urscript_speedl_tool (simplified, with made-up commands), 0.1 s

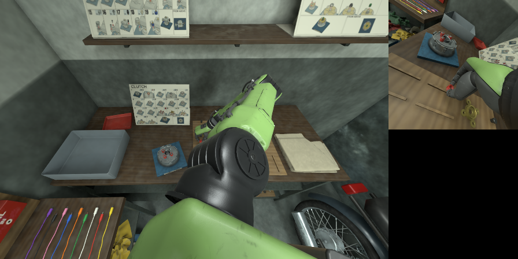R 41 709 466, 0 100 -6, -100 1 5, 5, tips 16 31 125, 16 59 126, 7 44 66, -10 42 59. Base. Head -66 52. Camera 783, 0 79 61, 100 0 0

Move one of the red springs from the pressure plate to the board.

speedl(in_tool([-0.012, -0.234, 0.005, 0.01, 0.08, -0.24]), a=5)
rq_move(255)
set_thumb([0.000, 0.000, 0.000])
set_index([0.000, 0.000, 0.000])
set_middle([0.000, 0.000, 0.000])
set_ring([0.000, 0.000, 0.000])
set_base([0.000, 0.000, 0.00])
set_head([0.00, 0.00])
